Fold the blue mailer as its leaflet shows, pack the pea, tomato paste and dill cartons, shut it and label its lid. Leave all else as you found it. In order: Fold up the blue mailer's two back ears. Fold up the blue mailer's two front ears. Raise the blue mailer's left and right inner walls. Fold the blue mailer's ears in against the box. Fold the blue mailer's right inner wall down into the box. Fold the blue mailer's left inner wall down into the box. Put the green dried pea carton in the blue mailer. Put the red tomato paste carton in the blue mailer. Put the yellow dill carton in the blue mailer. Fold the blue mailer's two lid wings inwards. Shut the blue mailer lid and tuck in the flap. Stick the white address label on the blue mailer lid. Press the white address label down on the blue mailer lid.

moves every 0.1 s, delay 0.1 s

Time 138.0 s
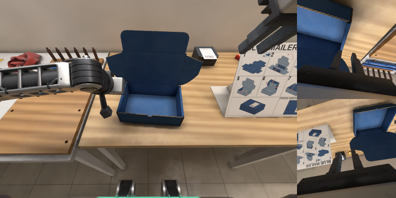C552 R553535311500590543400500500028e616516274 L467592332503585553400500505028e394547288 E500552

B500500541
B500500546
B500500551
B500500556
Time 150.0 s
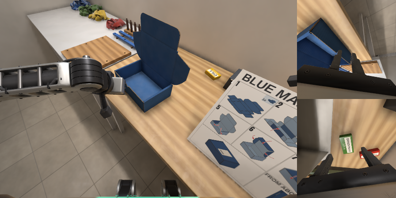C552 R623590295519598491542500591085e628529229 L467592332503585553400500505028e394547289 E500552

R502503499500502500500
R500500500
hold
hold
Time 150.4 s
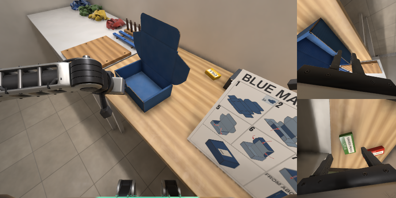C552 R624591294519598491545500589085e628529229 L467592332503585553400500505028e394547289 E500552

hold
R500499500
hold
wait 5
Re500494501 Le500500500
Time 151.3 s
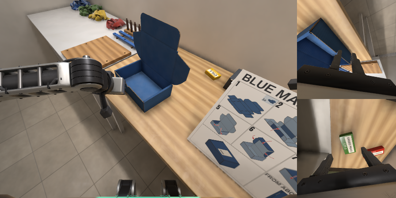C552 R624591294519598491545500589085e628528229 L467592332503585553400500505028e394547289 E500552

hold
Re499493500
hold
Re500491501 Le499500500
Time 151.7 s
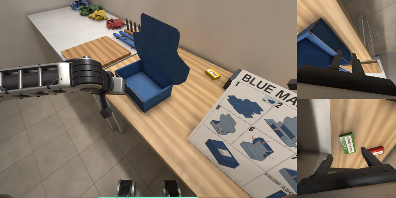C552 R624592294519598491545500589085e628526229 L467592332503585553400500505028e394548289 E500552

hold
Re499491501
hold
Re499491502
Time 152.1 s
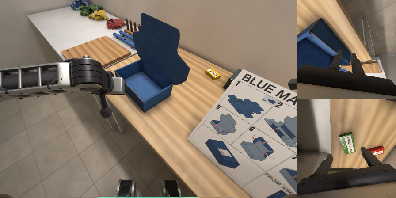C552 R624591294519598490545500589085e628522230 L467592332503585553400500505028e394547289 E500552

Re499489502
Re499489501
Re499491501
hold
